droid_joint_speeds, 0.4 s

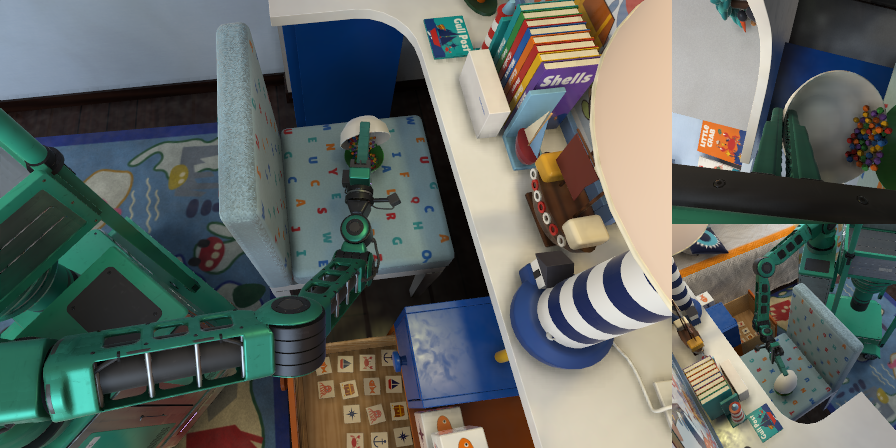R joints -46 101 38 63 -58 2 5, 322 791 647, -54 84 10, 1 13 -99, 5. Camera 668 239 1544, -25 31 -92, 79 62 -1

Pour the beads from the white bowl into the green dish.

[0.01, 0.22, 0.09, -0.24, -0.20, 0.15, 0.07, 1.00]
